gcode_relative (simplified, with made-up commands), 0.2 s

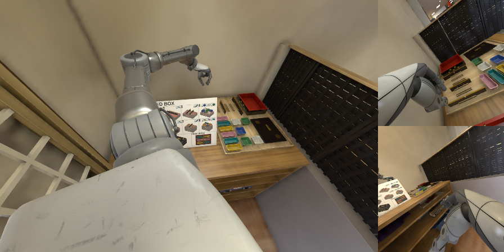R 138 -165 56, 0 85 -52, 99 8 14, 104, tips 9 -10 133, 25 112 135, 6 113 135, -11 113 131. L 538 754 233, 15 -6 -99, -97 19 -16, 14, tips 16 -36 134, 25 -66 136, 7 -66 135, -11 -43 71. Base. Head 64 48. Camera 85 74 694, 29 60 -75, 90 -43 0

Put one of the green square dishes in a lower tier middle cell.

T2 G91 G1 X28.2 Y-1.2 Z0.0 A0.5 B0.5 C8.1 S13.8
